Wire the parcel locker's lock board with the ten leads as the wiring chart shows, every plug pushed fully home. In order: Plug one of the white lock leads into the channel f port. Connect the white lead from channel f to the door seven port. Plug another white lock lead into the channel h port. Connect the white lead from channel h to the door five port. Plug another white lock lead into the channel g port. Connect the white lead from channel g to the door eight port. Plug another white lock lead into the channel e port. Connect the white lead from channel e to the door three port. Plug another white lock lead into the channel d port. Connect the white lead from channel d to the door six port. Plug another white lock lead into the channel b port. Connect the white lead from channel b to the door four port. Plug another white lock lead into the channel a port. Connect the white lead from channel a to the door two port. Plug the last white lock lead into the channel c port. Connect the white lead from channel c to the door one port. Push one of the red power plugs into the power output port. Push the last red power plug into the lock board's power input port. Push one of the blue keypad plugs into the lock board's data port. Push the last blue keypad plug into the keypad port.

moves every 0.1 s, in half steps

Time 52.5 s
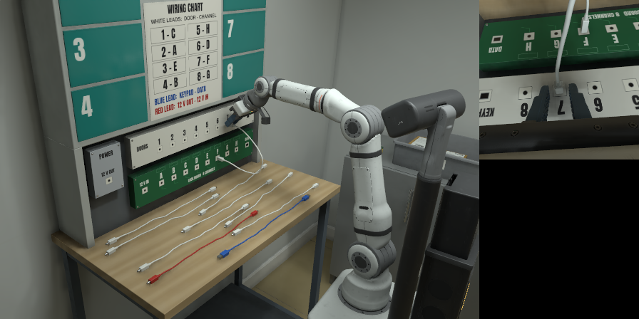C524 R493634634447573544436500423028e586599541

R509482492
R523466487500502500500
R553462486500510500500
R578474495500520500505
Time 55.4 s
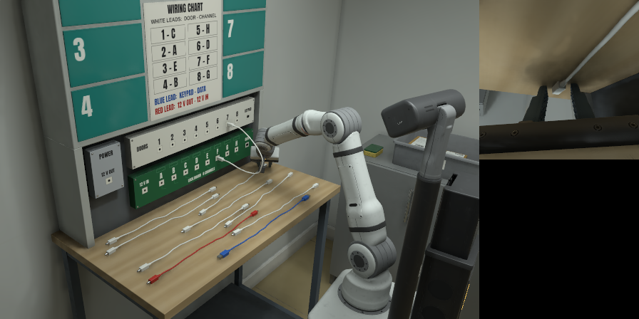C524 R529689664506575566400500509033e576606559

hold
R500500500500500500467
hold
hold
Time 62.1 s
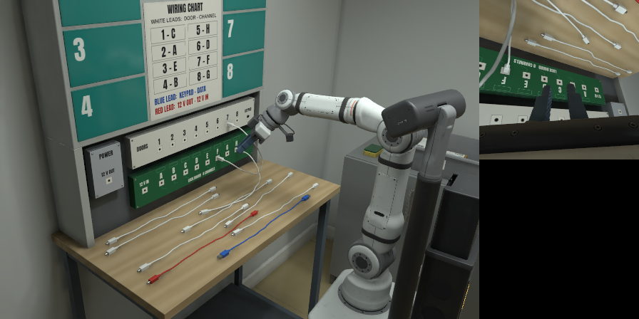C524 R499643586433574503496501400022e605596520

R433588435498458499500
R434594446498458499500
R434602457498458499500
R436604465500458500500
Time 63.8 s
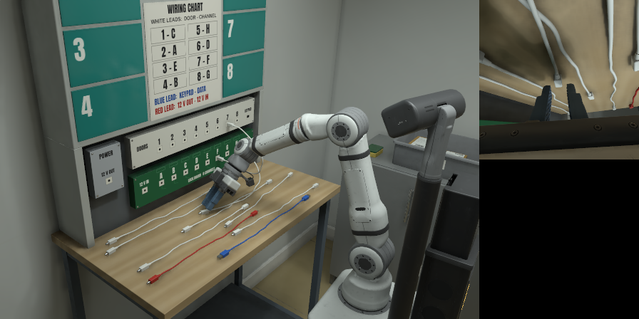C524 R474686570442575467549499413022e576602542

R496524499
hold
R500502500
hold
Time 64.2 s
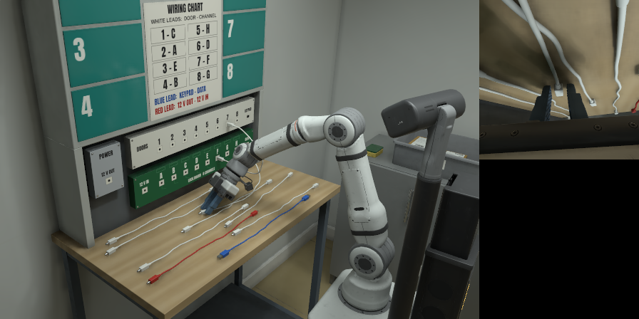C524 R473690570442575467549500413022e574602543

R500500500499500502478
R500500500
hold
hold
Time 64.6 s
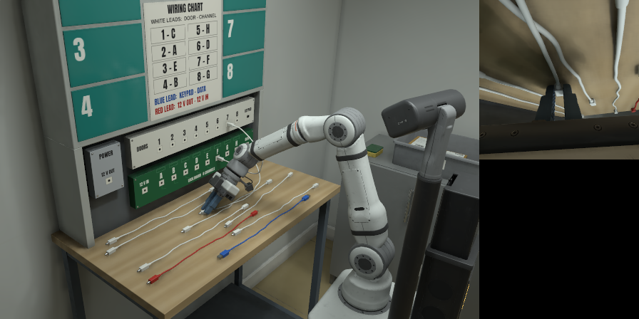C524 R473690570441574467549500413012e574602543

hold
hold
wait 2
R500478500500502500500
R502450501500506500500
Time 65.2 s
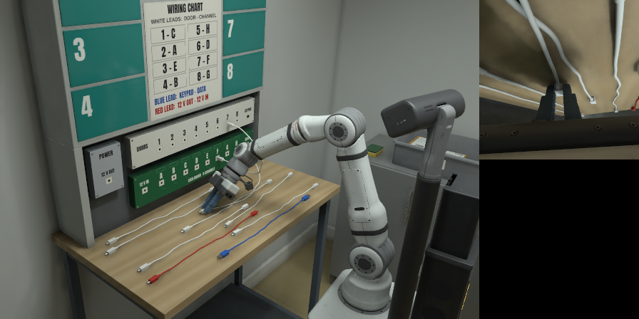C524 R473689570441574467548499413011e575602542

R511420504501516498500
R521406507501528498500
R530402510500534500500
R536404512500538500500
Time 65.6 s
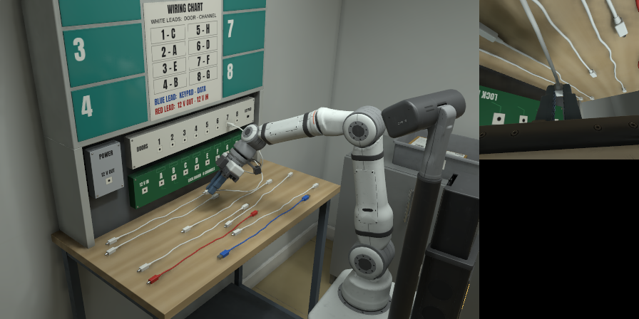C524 R478669571436574479531499405011e586598535

R539412515500540500500
R540420518501540498500
R539428522501538498500
R540436526501538498500
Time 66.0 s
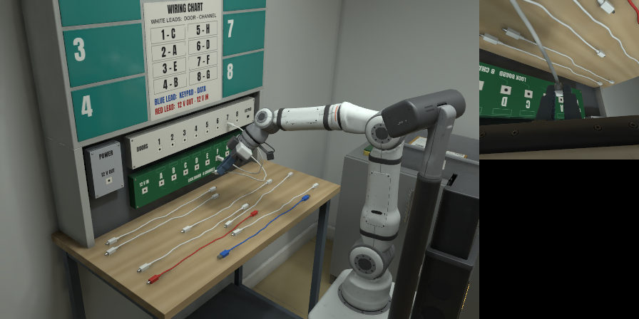C524 R486653575434575497504499400011e599596526

R538442530500540500500
R537448534500540500500
R530454537500540500500
R524460542501540498500
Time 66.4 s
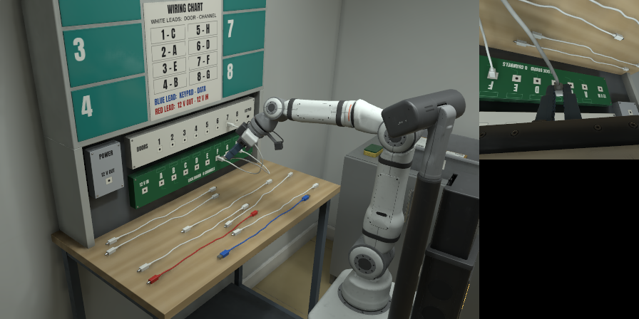C524 R493643582436575515476499403011e606596521

R516464548501540498500
R505470554500538500500
R490476562500538500500
R475480568500538500500
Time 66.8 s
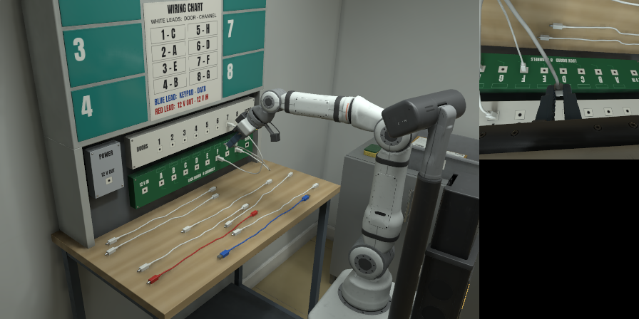C524 R493638592442576530454499411011e604596522

R458486572500536500500
R448490571500532500500
R451496557500520500500
R461498540502508501500
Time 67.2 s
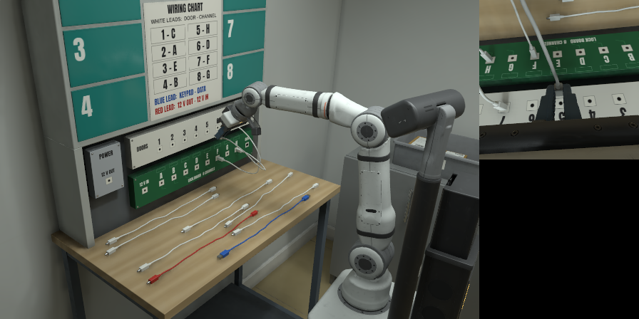C524 R483636606450576541436499423011e591597531

R480498521
hold
hold
R501500498
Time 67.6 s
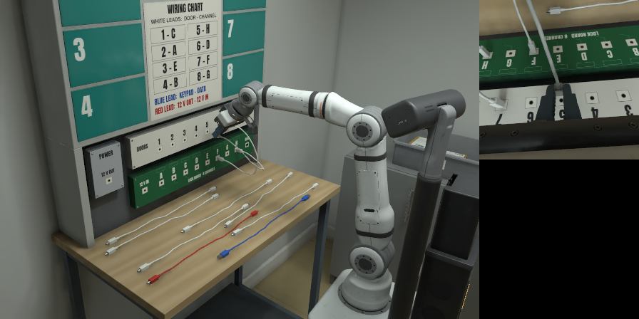C524 R481635608450576542436500423011e588598533

hold
R494498504
R483492513503500503500
R477492518
R480496516
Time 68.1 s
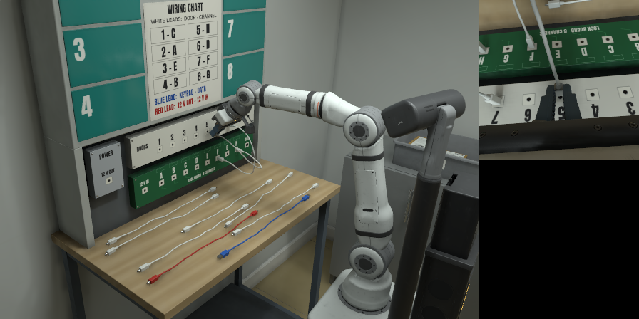C524 R479635610449575543436500423011e585598534

R485498514
R487500513
R483500513
R480502516
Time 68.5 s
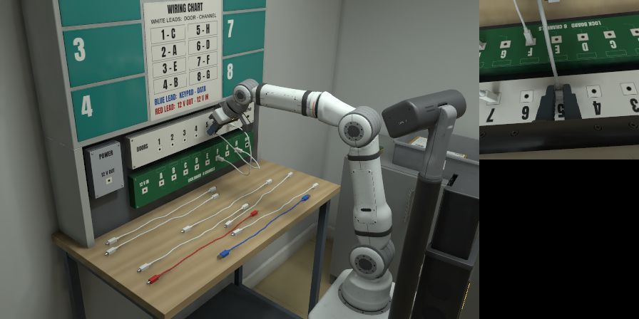C524 R477634612449575542436500423011e582599537

R480502516
hold
R488502511503500503500
hold
hold
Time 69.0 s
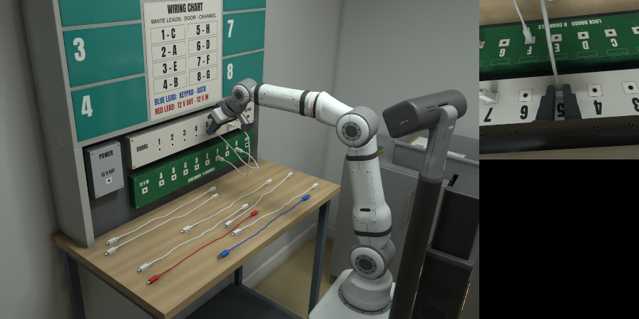C524 R476634613450575542436500423011e581599537

R492502506
R495502502503500503517
R496500501
hold
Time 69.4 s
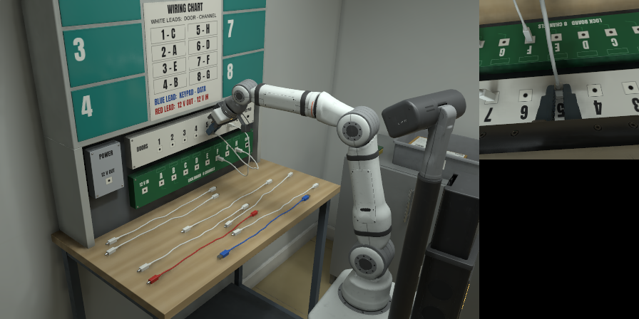C524 R476634613449575543436500424012e582599537

hold
hold
hold
R503498499
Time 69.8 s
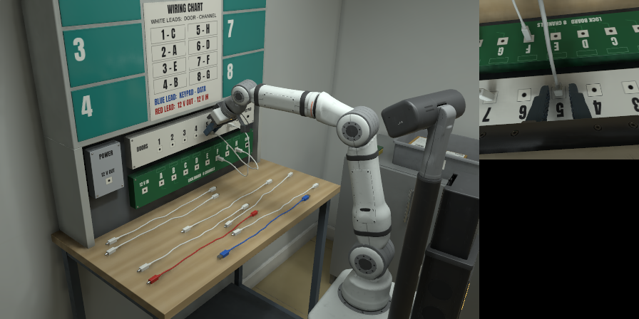C524 R475634613449574543436500423028e582599537

R509482492
R520468479
R524466453500508500500
R523480432500516500508
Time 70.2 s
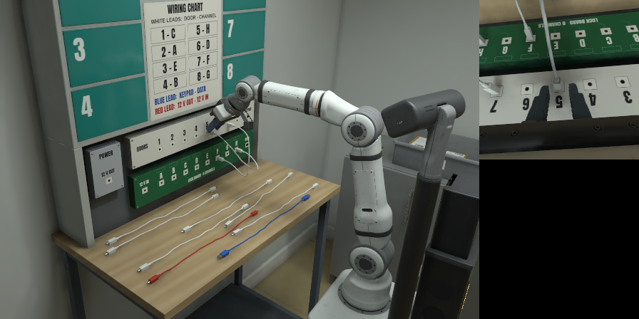C524 R478630609449574544434500425028e586598534

R511510417501524503500
R503540417501532503500
R491568434503536503500
R481586456504536501500
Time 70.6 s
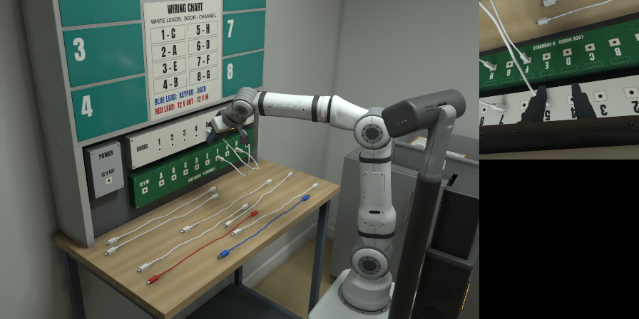C524 R480636593459573555420500440036e590597528

R473598480503534503500
R470604496503536503500
R470602513503536503500
R475600525504536501500
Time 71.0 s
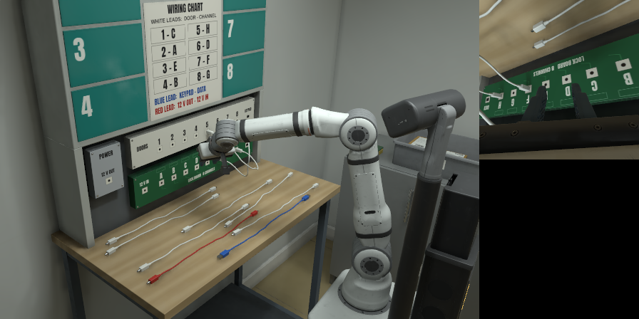C524 R475654591471571565409500458036e578599530

R483598538504536501500
R495596547504536501500
R512584557502532501500
R528568560502528501500
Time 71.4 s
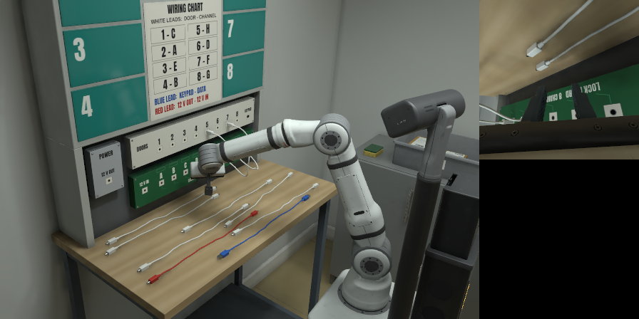C524 R472673599487569572402500482036e563605535

R533544551500520500500
R528526537500514500500
R516508520
hold
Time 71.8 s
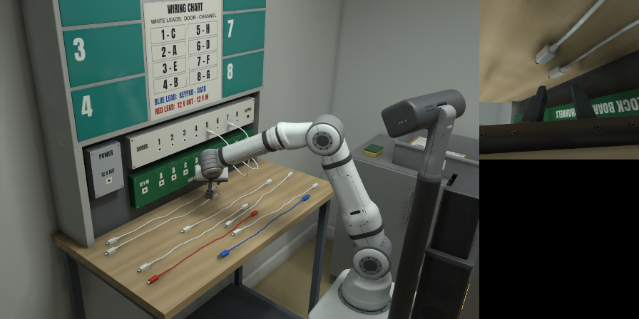C524 R478682608497568573400500495036e560607538

R502500501
hold
hold
R502516507500506500500
R502534513500508500500
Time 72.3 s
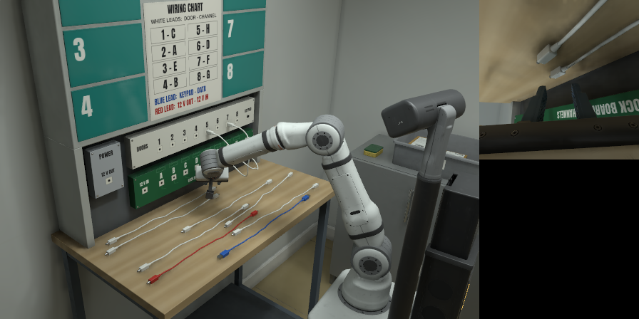C524 R478682609497568573400500496036e560607538

R501542515500506500500
R501532509
R501516503
hold
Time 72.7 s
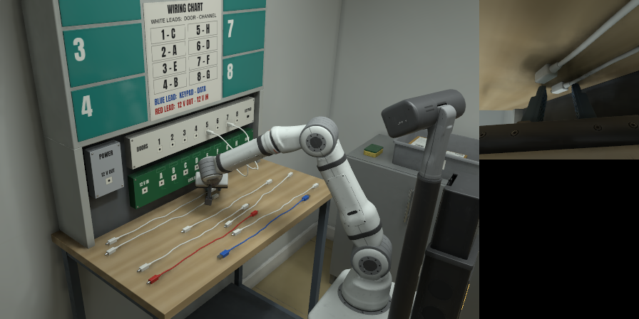C524 R478689611500568573400500500036e557609540

hold
R501500498500500500464
hold
hold
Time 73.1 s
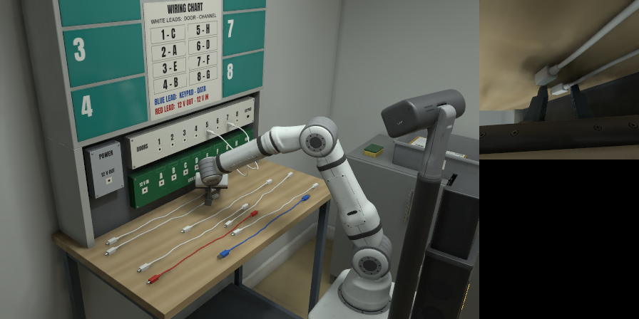C524 R478689611500568573400500500028e556609540

R500498500
hold
hold
hold
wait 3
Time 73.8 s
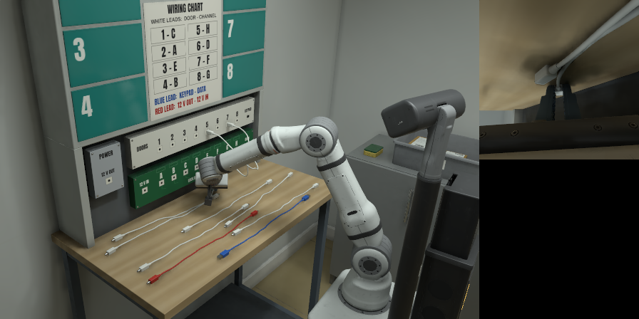C524 R478689611500568573400500500011e556609540

R496482494
R487464487
R470456464502496501500
R455456447500492500500
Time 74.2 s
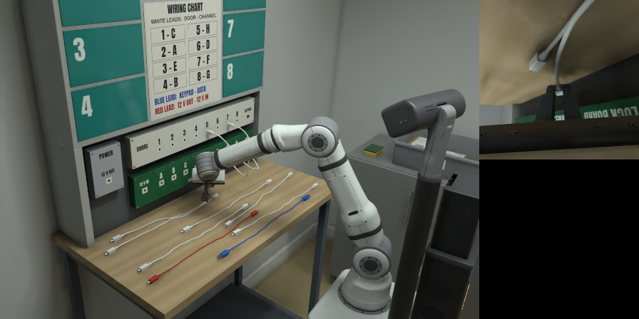C524 R474683607499568573400500498011e557608539

R451440439500486500500
R461416447500480500500
R480396466500476500500
R495386484500474500500
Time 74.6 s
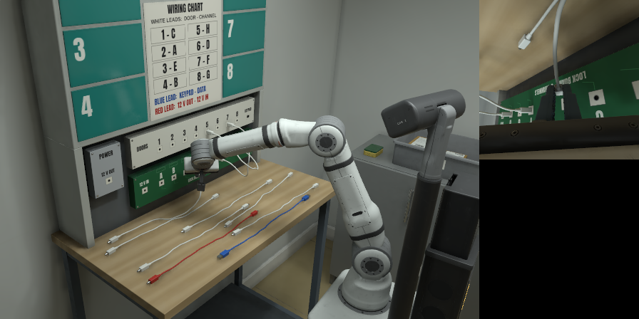C524 R468666597488568572401500484011e561606534

R511384499499474502500
R523386508500474500500
R533390513500474500500
R542396520500476500500
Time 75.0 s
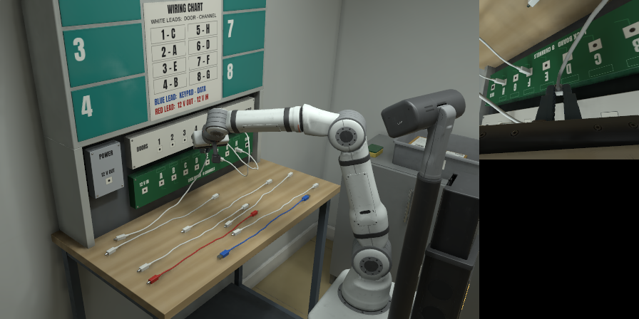C524 R473643599475568569406500466011e574601532

R555402525500478500500
R566412531500480500500
R581430536500482500500
R592448540500486500500
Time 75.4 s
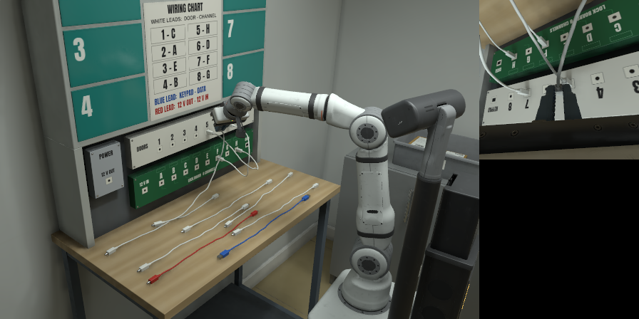C524 R487627605465568564412500453011e588597530

R603472539501490498500
R605490538501494498500
R607512534500496500500
R606530530500496500500
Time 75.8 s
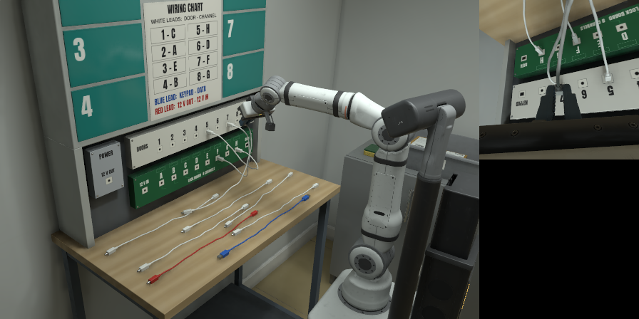C524 R505626612463568563414500449011e602596523

R603548520
R597560512501496498500
R585576499501492498500
R571588490500488500500
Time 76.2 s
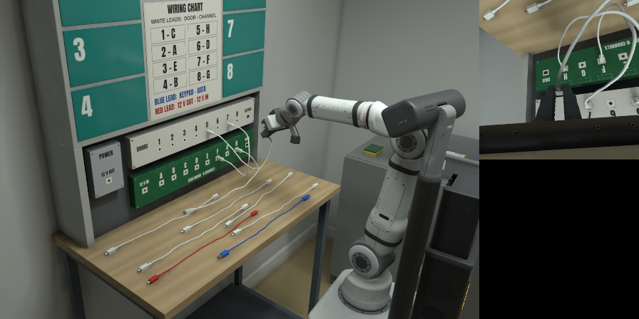C524 R524637615460568562416500445011e612597513

R551598479498482499500
R531602477498478499500
R499596489499474497500
R469582511501472498500
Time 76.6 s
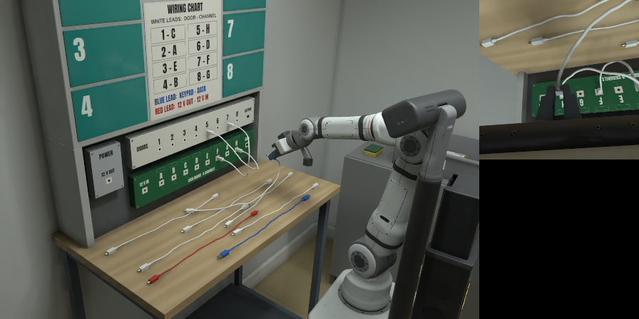C524 R530659612450568554427500432011e614598507

R440554541500476500500
R422526562500482500500
R412508572500488500500
R413502570
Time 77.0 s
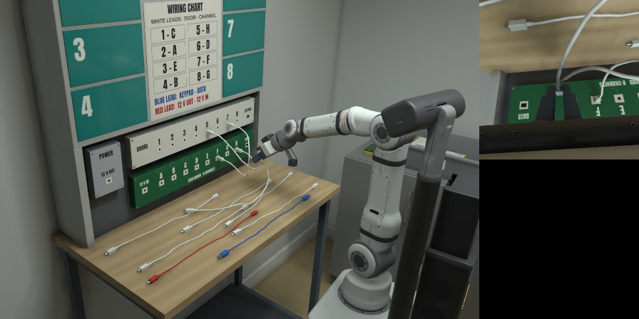C524 R517665622445569548434500424011e602596524

R426498551
R435496529
R447496507
R455498495
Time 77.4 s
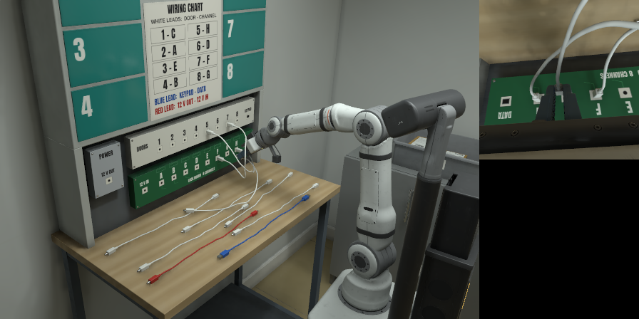C524 R502664629445568548435500424011e593597534

R473498493
hold
hold
hold
